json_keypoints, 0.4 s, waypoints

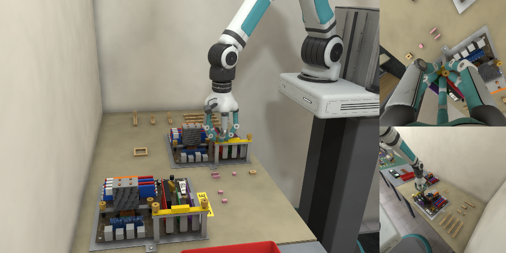R 486 185 907, -1 0 -100, -3 -100 0, 23, tips 0 -20 146, 19 -6 147, 11 17 147, -11 16 147, -19 -6 146. Base. Camera 760 1122 1332, -17 -91 -38, -98 18 1
{"arm": {"points": [486.2, 185.1, 1026.5, 486.2, 207.1, 906.5, 484.9, 163.7, 906.5], "thumb": [0.0, -19.7, 146.0], "index": [19.4, -6.3, 146.8], "middle": [11.0, 16.9, 147.0], "ring": [-11.3, 15.6, 146.8], "little": [-18.7, -6.4, 146.4]}, "base": [0.0, 0.0, 0.000]}

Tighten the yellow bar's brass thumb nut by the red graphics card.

{"arm": {"points": [486.6, 185.7, 1026.6, 470.2, 200.9, 906.7, 501.2, 170.7, 906.5], "thumb": [0.0, -19.2, 145.9], "index": [18.5, -5.7, 146.8], "middle": [11.5, 15.0, 146.4], "ring": [-11.5, 16.1, 147.0], "little": [-18.3, -6.4, 146.6]}, "base": [0.0, -0.1, 0.000]}
